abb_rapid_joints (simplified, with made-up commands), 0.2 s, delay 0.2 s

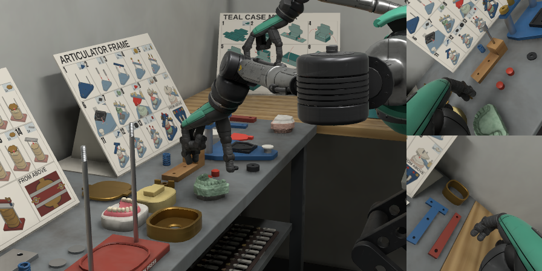R joints 130 88 -108 105 82 -66 19, 521 -430 174, 0 -2 -100, 100 -1 0, 68, tips 15 5 124, 24 88 126, 7 89 126, -10 40 65, -21 39 59. L joints 115 80 -108 135 68 -57 39, 435 204 74, -4 1 -100, -92 39 4, 90, tips 15 6 124, 23 -99 126, 6 -99 125, -10 -40 66, -21 -39 60. Torso joints 197. Base. Camera -33 1378 479, 37 -89 -27, -93 -38 -1
T_ROB_R: MoveAbsJ [130.3,87.7,-107.7,105.3,81.7,-66.5,19.3], v10, fine, tool0;
T_ROB_R: g_MoveTo 68.1;
T_ROB_R: Set_thumb [15.0,5.4,124.3];
T_ROB_R: Set_index [23.7,88.4,125.5];
T_ROB_R: Set_middle [6.5,88.7,125.5];
T_ROB_R: Set_ring [-9.7,39.7,65.4];
T_ROB_R: Set_little [-21.3,38.6,59.4];
T_ROB_L: MoveAbsJ [115.0,80.5,-108.4,135.2,68.0,-56.7,38.6], v10, fine, tool0;
T_ROB_L: g_MoveTo 90.5;
T_ROB_L: Set_thumb [14.6,6.1,124.5];
T_ROB_L: Set_index [23.2,-99.3,125.5];
T_ROB_L: Set_middle [6.1,-99.3,125.4];
T_ROB_L: Set_ring [-9.8,-40.5,66.2];
T_ROB_L: Set_little [-21.4,-38.6,59.8];
Set_torso [197.1];
Set_base [0.0,0.0,0.0];

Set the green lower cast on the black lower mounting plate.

T_ROB_R: g_MoveTo 68.4;
T_ROB_R: Set_thumb [15.0,5.7,124.3];
T_ROB_R: Set_index [23.7,88.6,125.5];
T_ROB_R: Set_middle [6.6,88.8,125.6];
T_ROB_R: Set_ring [-9.7,39.7,65.5];
T_ROB_R: Set_little [-21.1,38.7,59.5];
T_ROB_L: MoveAbsJ [109.9,79.2,-110.8,133.7,62.4,-52.3,39.3], v150, fine, tool0;
T_ROB_L: g_MoveTo 77.3;
T_ROB_L: Set_thumb [14.8,-1.0,124.7];
T_ROB_L: Set_index [24.2,-91.8,125.6];
T_ROB_L: Set_middle [6.1,-90.7,125.4];
T_ROB_L: Set_little [-21.0,-39.1,59.5];
